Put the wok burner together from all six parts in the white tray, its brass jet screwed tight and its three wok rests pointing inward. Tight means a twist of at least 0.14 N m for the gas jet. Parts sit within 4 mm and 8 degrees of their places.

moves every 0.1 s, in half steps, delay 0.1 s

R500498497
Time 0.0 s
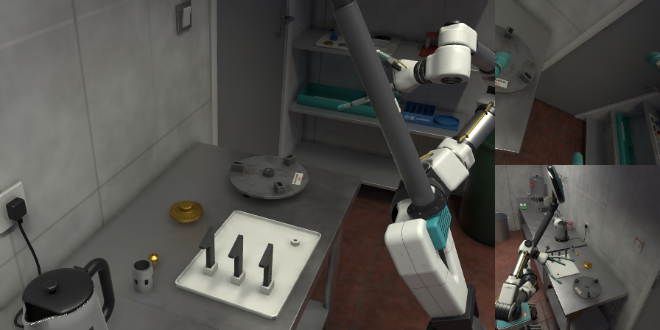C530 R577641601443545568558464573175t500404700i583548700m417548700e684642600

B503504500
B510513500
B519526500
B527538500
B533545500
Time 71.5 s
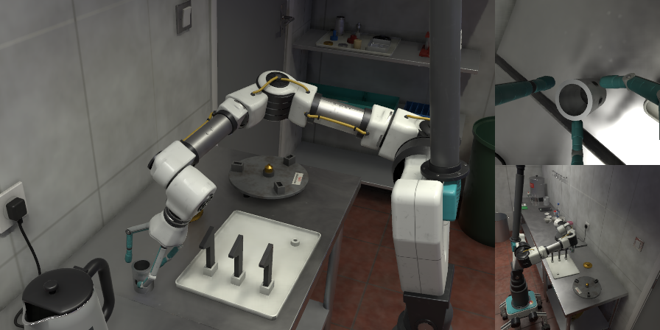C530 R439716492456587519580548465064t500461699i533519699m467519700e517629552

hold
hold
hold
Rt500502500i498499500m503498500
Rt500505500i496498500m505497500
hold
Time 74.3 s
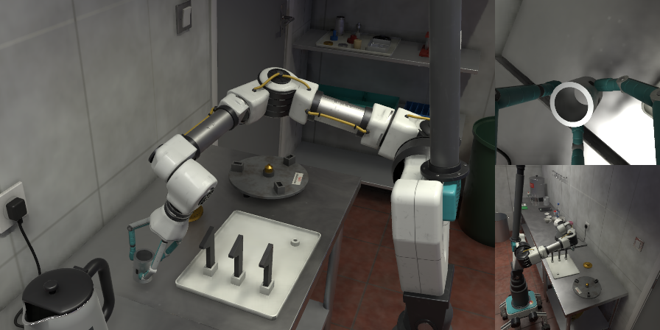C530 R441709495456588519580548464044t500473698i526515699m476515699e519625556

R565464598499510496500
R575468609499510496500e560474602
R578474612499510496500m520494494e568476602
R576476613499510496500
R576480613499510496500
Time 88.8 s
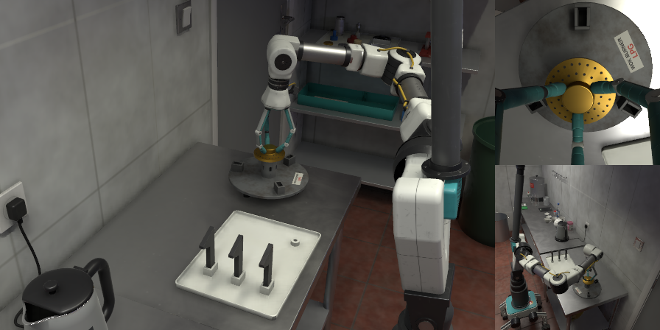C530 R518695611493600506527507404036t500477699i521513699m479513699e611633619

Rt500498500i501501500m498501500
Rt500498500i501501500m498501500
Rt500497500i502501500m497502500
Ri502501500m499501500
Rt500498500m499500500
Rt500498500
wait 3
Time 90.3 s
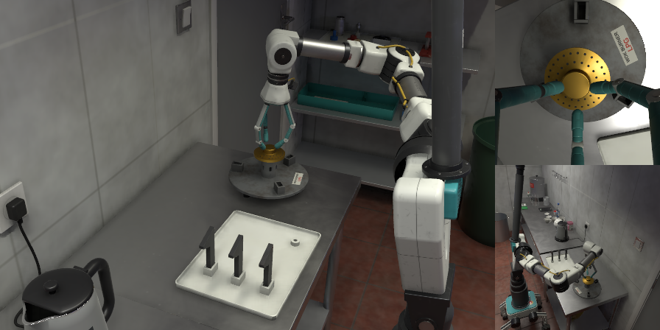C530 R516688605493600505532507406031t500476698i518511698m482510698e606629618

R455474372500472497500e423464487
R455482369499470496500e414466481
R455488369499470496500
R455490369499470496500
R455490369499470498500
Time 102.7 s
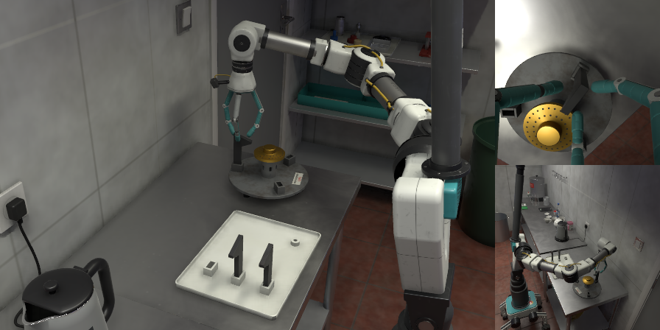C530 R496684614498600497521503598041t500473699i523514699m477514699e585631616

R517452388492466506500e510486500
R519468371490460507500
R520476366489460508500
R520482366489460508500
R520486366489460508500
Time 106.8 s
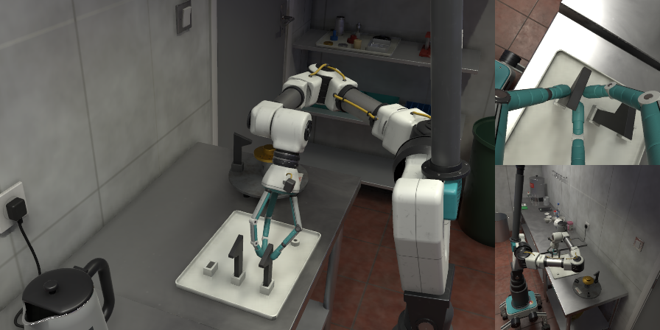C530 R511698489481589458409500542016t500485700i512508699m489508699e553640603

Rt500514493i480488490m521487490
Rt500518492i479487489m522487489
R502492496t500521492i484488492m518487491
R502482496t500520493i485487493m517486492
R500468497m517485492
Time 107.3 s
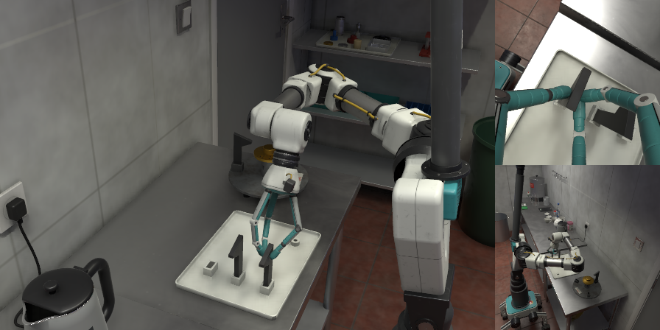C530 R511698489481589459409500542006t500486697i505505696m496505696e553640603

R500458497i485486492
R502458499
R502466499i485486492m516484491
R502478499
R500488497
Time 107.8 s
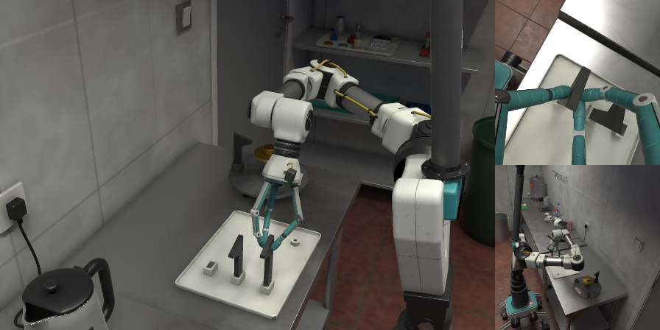C530 R511691490481589459409500542005t500485698i505504697m496504697e553636603

Ri486485492m515483491
hold
hold
R502488503500506500500
R504480512500514500500t500520493i487485492m514483491
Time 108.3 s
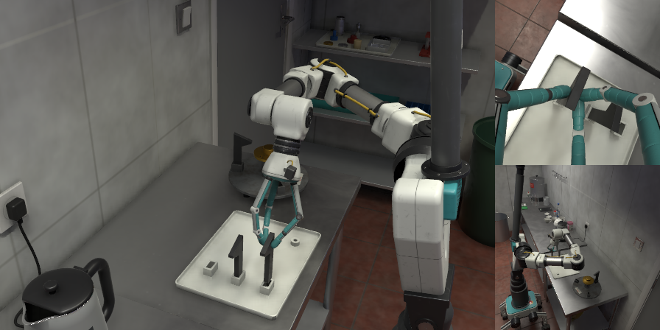C530 R511690489481589459409500542005t500484698i505504697m496504697e553636603

R509470528500526500500
R512468543502536499500
R514470557502544499500i488485493m513482491e564470532
R515476561502548499500e568470532
R515480561500548500500e570478530
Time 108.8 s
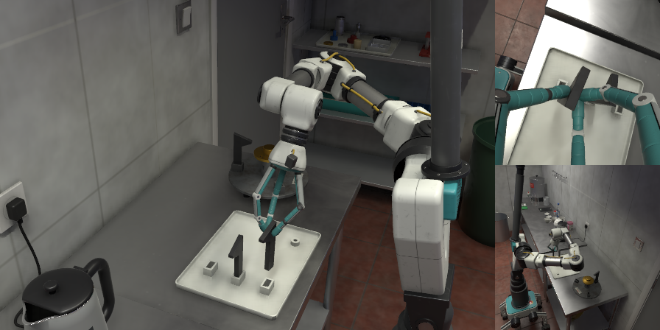C530 R512685498472589464421500562005t500484698i505503697m496503697e563630607

R515482561500548500500e567482527
R514484562500548500500i490485493m513482491e567482523
R514486562502548499500e560486520
R514486562502548499500e559488519
R515488561502548499500m512482491
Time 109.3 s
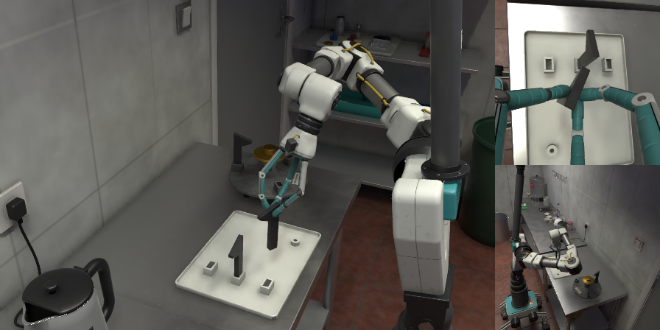C530 R514682513462589476449501586005t500484698i505503697m496503697e576626612

R514486562500550500500
R515488561500550500500i491485494m511482492
R512488560500550500500
R512490560502548499500
R511490562502548499500
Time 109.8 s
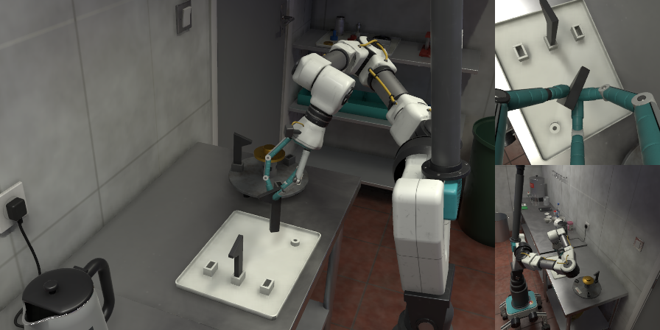C530 R517680529456589492484501599005t500483698i505502697m496502697e586624615

R511490562502548499500
R511490562502548499500i481490490m520489490e538496507
R511490562502548499500e539496509
R511490562501548502500e538500507
R511492562501548502500e534502505
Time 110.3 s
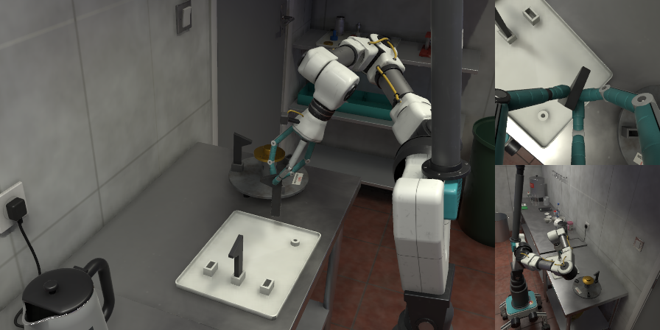C530 R519679544456590508520501598005t500485698i505504697m497504697e592623616

R511492562501548502500t500519493m519486489
R511492562502550499500
R508492561500550500500
R508494561500550500500
R509494563500548500500
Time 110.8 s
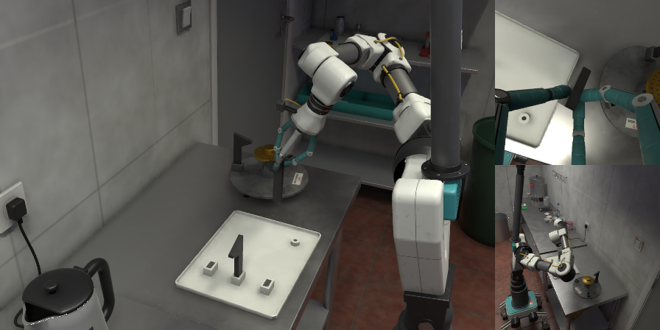C530 R521678559462590523554501584005t500485698i504504697m496504697e597623616

R511494562502548499500
R509496563502548499500
R508498561503548500500e518504504
R506500562501548502500m520487489
R508502561501548502500
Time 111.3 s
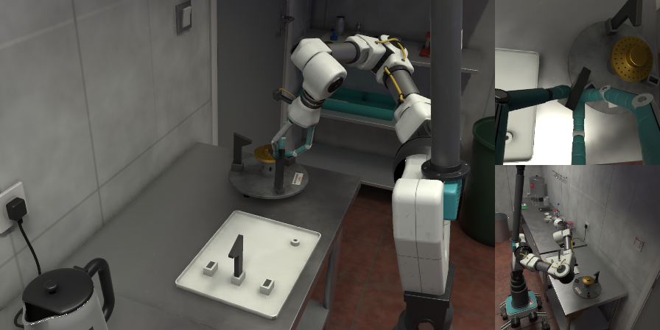C530 R524678575473590535581501559005t500485698i504504697m496504697e599624617

R507510560500548500500
R508518554502544499500
R504520539502534499500
R504518522501522502500
R502510506501512502500
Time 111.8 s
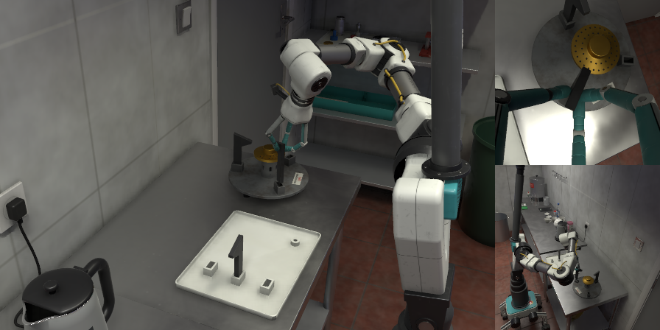C530 R526682587486590542595501530005t500485698i505504697m497504697e600627617

hold
R502498496
hold
hold
R500498497500498500500
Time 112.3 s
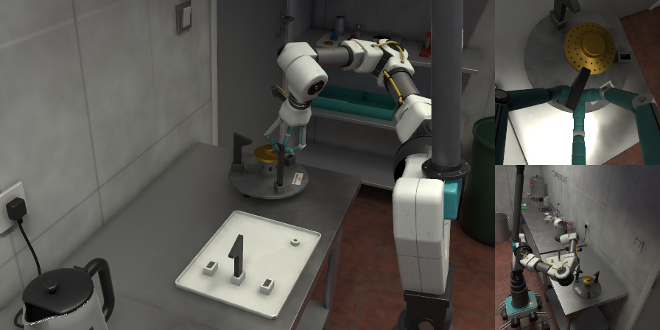C530 R526684588487589543596501527005t500485698i505504697m497504697e600627617

R500500497
R502504496498498501500
R502506496
R502508496
R499506496
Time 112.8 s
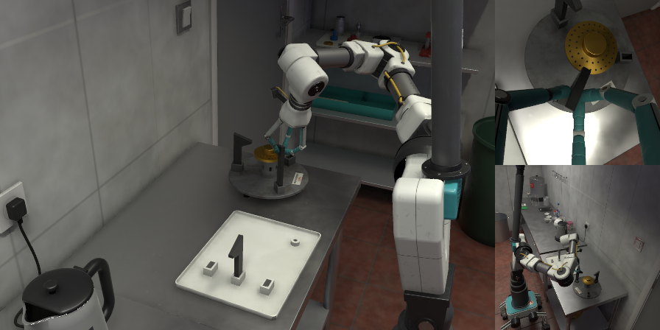C530 R526685588486590542596502528005t500485698i505504697m497504697e601628618

hold
hold
hold
R502510496
R502520496
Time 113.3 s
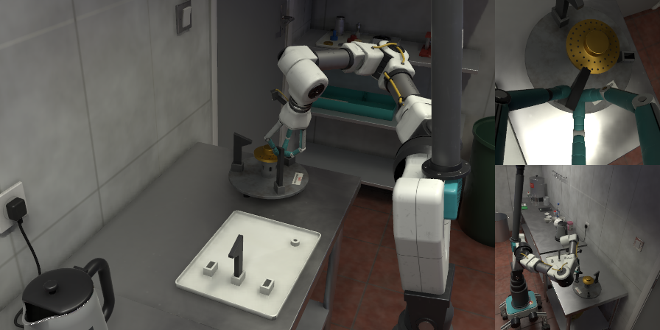C530 R526687588486590542596502528005t500485698i505504697m497504697e600629618

R502526496
R500520497t500515495i486491493m515490493
R500512497t500505499i495497498m505497498
Rt500499500i501500500m499500500
Rt500499500i501500500m499500500
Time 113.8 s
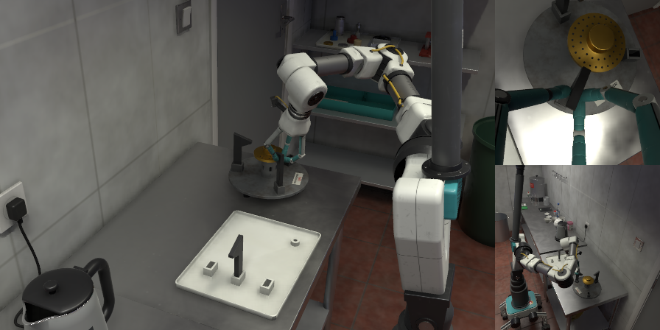C530 R526691588486590542596502528008t500484698i506505697m496505697e600630618

Rt500498500i501500500m498500500
Rt500498500i501501500m498501500
Rt500497500i502501500m497501500
hold
Rt500500499
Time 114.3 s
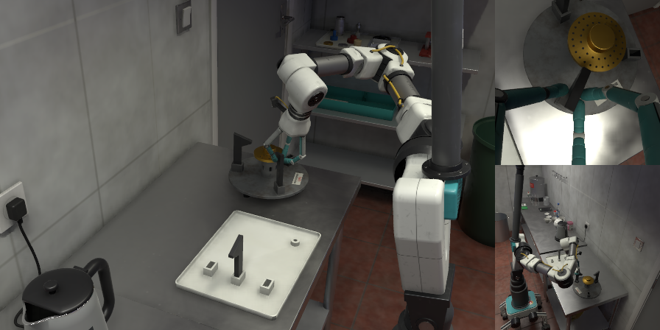C530 R526691588486590542596502528015t500479698i508507697m492506697e600631618

Rt500502500i503501500m497501500
Rt500503500i504502500m497502500
Rt500501501i506503501m494503501
Rt500499501i505502502m494503502
Ri504502502m494502502
Ri503501501
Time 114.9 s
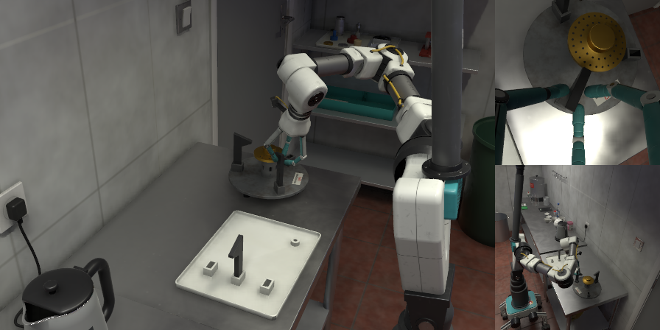C530 R526691588486590542596502528023t500481699i515509699m485510699e600631618

Rt500499500
R500496497t500497500i503501500m497501500
R500484497t500492500i507503500m493503500e507492500
R501466494i506503500m494503500
R495444476494504502500
R487432455486508505500
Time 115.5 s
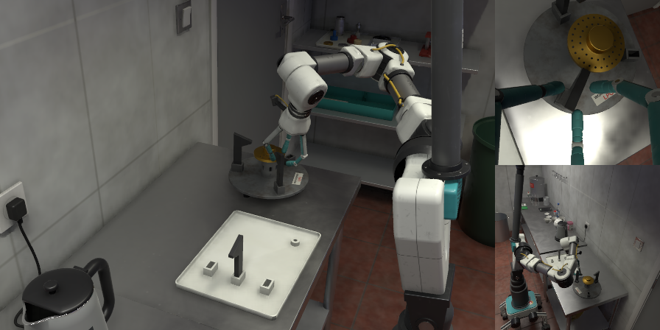C530 R526688588486590542596502528040t500473699i523513699m477513700e600628618

R475440426476514508500
R469458401469518508500
R464478385463522507500e446480488
R460488378462524509500
R461492377460526507500
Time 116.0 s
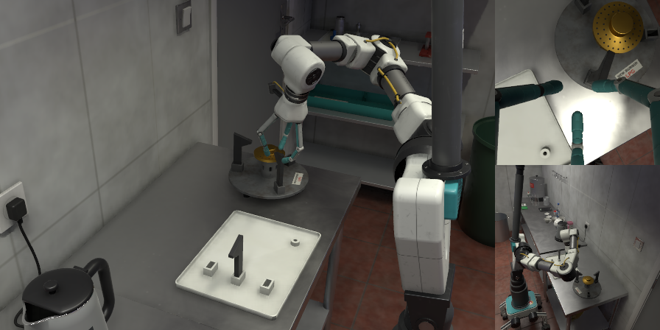C530 R520679569485596524598512515041t500472699i523513699m477513700e588622615

R461496377460526507500
R461500377459524505500
R460502378461524504500e450506487
R460504378460524503500
R462506379460524500500
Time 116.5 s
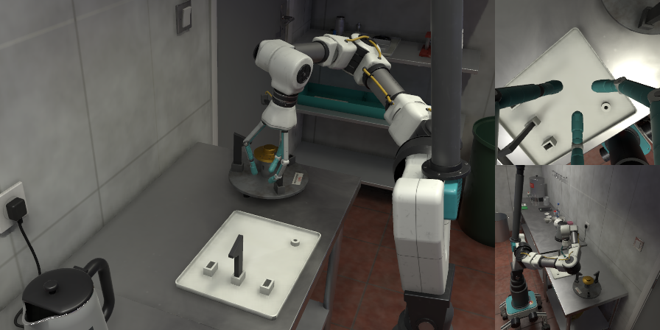C530 R510679541483599499598517491041t500472699i523513699m477513700e574622610

R462510379460524500500
R462512379459524498500
R461516380459524498500e449530481
R462520381460524497500e451530481
R466526393464520495500
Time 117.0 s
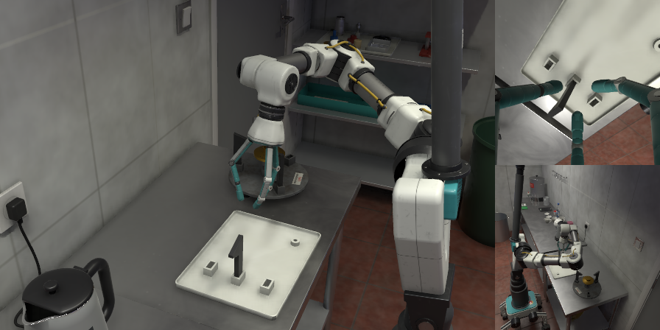C530 R501682513482595473595509469041t500472699i523513699m477513700e560626605

R472530409469518495500
R481530437478512497500
R490524463487508500500
R497512482493502500500
hold
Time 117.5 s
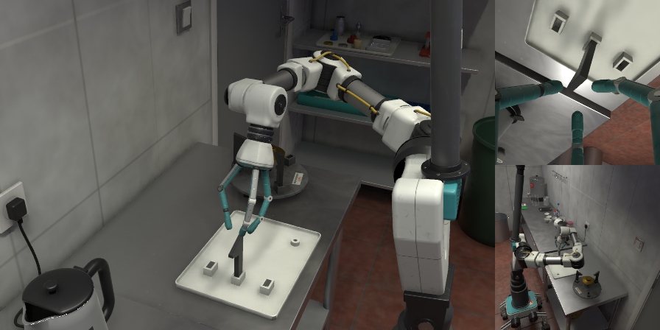C530 R496688496481589459591500458041t500472699i523513699m477513700e554632603

R500500497
hold
hold
hold
hold
R500512497
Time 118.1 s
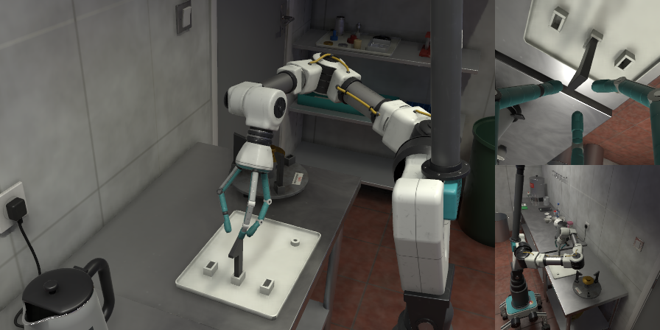C530 R496688496481588457591500459041t500472699i523513699m477513700e554633603

R500526497t500502500i498499500m503499500
R502544499t500504500i496498500m505498500
R502550499t500504500i496498500m504497500
R502544499t500504500i496498500m503498500
R500530497t500502500i497498499m503498499
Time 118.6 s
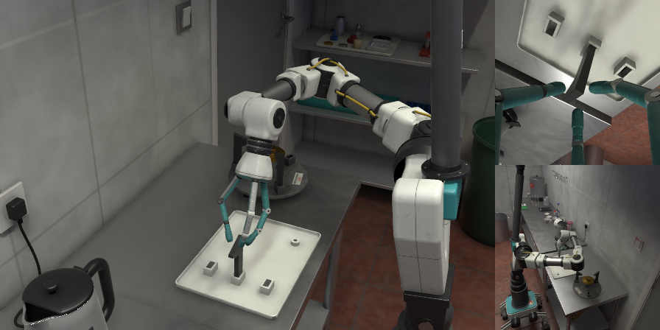C530 R496697496481588457591500459032t500477699i519511699m481511700e554637604

R500516497t500509497i489493496m512493496
Rt500501500i499499500m502499500
Rt500507499i491495498m508495498
Rt500495502i503502502m498501502
Ri499499501m501499501
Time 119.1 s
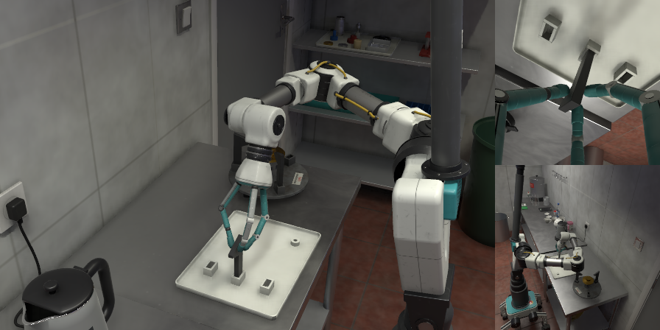C530 R496699496481588457591500459015t500483698i511507698m489506698e554638604

Ri500500502m496502502
hold
Ri496498500
Rt500501500i499499500m501499500
Rt500509497i490494496m512493496
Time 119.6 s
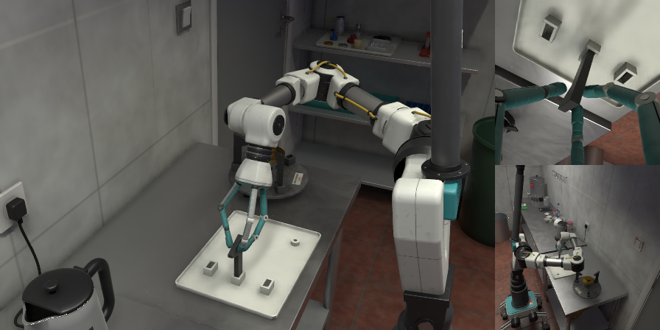C530 R496699496481589457591500459020t500478700i510506699m486508700e554638604

Rt500502500i499499500m502499500
Rt500505501i499499501m503499501
Rt500504499i496497498m504497498
Rt500513495i484490492m516490492
Rt500519492i475485487m524485487
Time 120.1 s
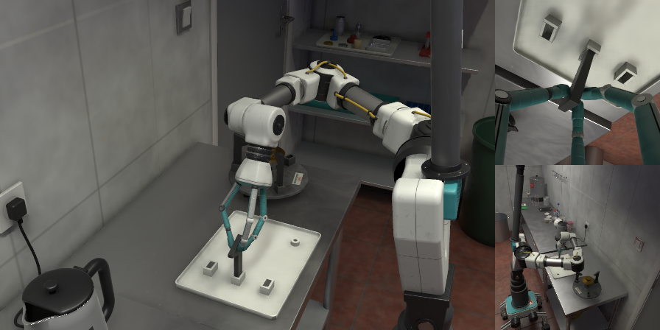C530 R496699496481589457591500459007t500483699i504504697m494504697e554638604

R502496496i479486489m520487490
R502490496t500520493i480486490
R502480496m522487489
R500466497
R502458499
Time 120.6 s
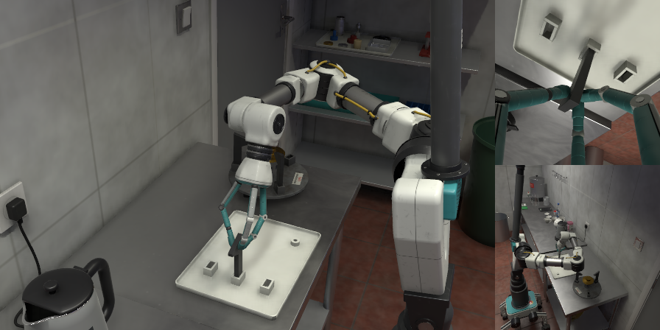C530 R496697496481589458591500459005t500484698i504504697m496504697e554637603

R502460499
R502466499e507484502
R500478497i480485489e507486502
Re504494502
hold
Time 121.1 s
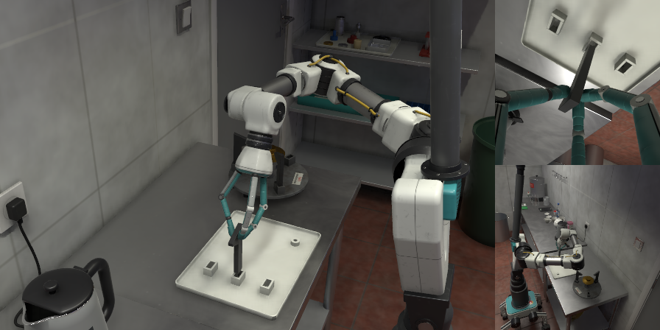C530 R496691496481589458591500459005t500484698i504503697m496504697e554633603

hold
hold
R511488504501502502500
R522478516
R544468540500506500500
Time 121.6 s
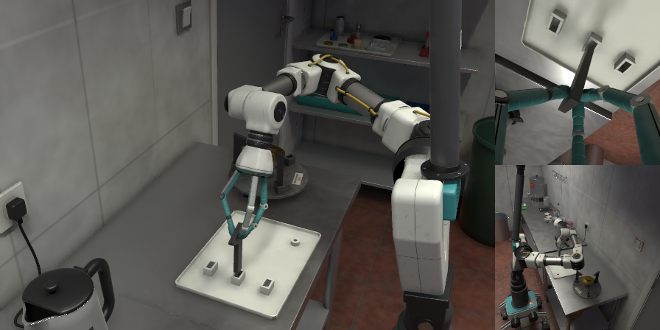C530 R497690497480589458591500458005t500484698i504503697m496504697e556633604

R566464563500508500500
R582468584500510500500
R586472596502508499500i480484489
R584478604502508499500e650516551
R580478608502510499500e658520542
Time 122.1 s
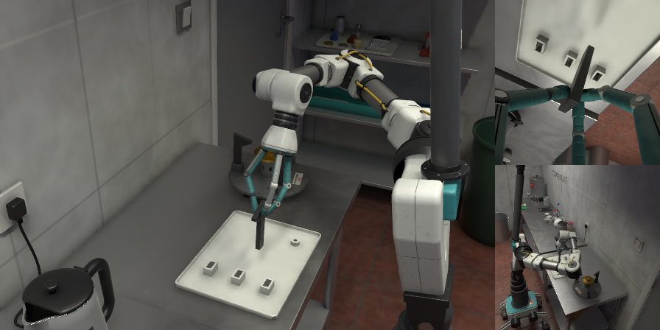C530 R513684515478589459588500452005t500484698i504503697m496504697e581634615

R576480610502510499500e667524534
R572482611502510499500e661530520
R566486616502510499500e656530506
R560486618502510499500
R553486622502510499500
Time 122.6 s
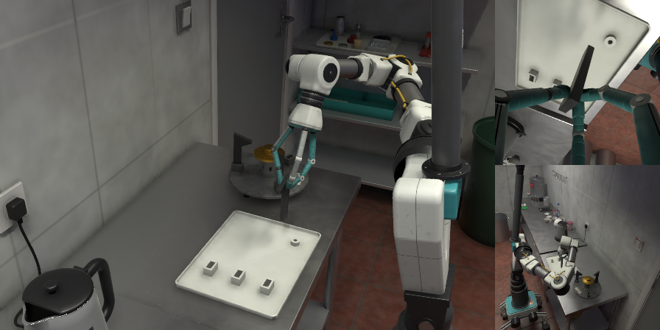C530 R528681541474589462584500445005t500484698i504503697m496504697e616640619

R549486623502508499500
R544488627502510496500
R538488629503510498500
R529490630502510499500
R525490631502510499500
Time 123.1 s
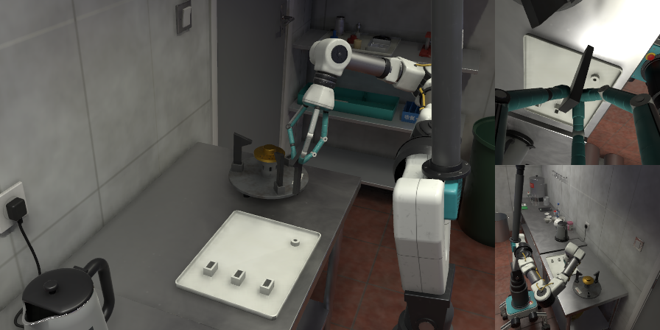C530 R537679570472589464579500439005t500484698i504503698m496504697e638645615

R519492633502510499500
R513492632502510499500i481483489
R506494632503510500500
R501496633503510500500
R494498634504510499500
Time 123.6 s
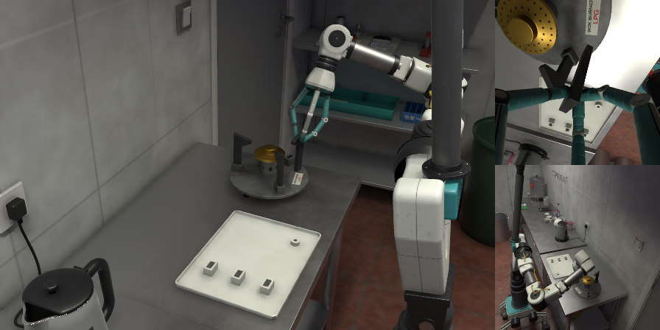C530 R540678600470589466575500434005t500484698i505503698m497503697e644646613

R489502630503510498500
R485510618504510499500
R484518599503510500500
R487520567
R492518536503504500500
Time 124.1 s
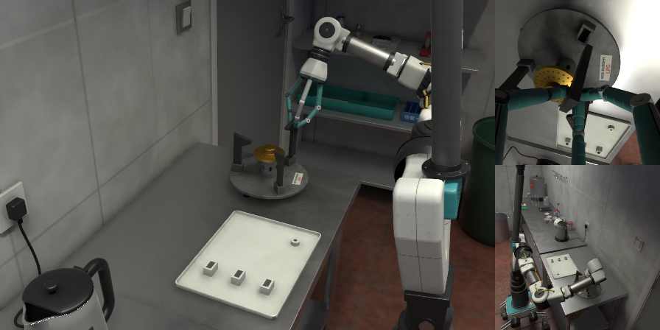C530 R537681625468589468570499429005t500484698i505503698m497503697e638646615

R497510512
hold
R500496497
hold
hold
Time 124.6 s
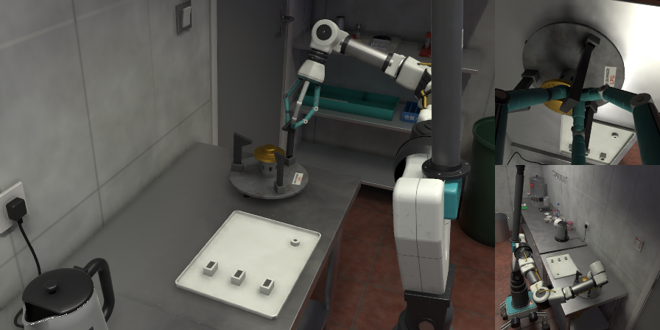C530 R536684627468590469570500428005t500484698i505503698m497503697e637646615

hold
hold
hold
R500492497
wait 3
R501496494500506497500
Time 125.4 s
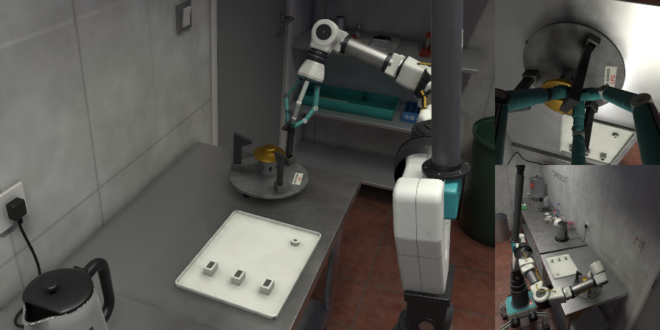C530 R536683627468590469570500428005t500484698i505503698m497503697e637646615

R500500493501510494500
R500504493
R500508493500506497500
R502510496
R502508496
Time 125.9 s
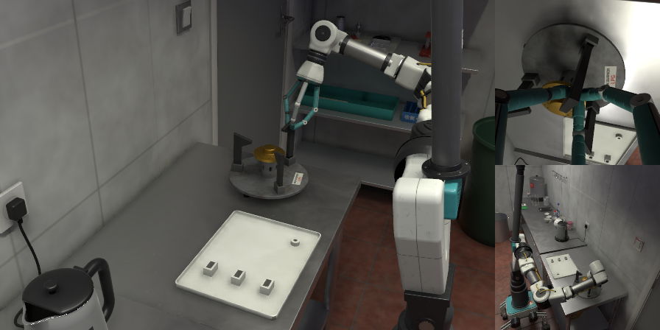C530 R536685626469591471566498425005t500484698i505503698m497503697e638646615

R502504499
R500500497
hold
hold
hold
